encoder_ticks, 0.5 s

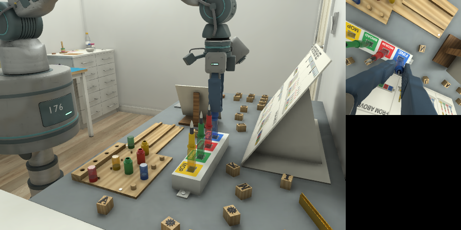R joints -2 58 63 1 58 -10, 742 24 123, 1 2 -100, -19 98 2, 20. Torso joints 250. Base. Camera 915 -613 336, -40 85 -34, 91 42 -2
2030,2711,2768,2064,2706,1933,20,250,0,0,2048

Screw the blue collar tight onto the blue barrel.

2034,2723,2745,2058,2709,2659,14,250,0,0,2048
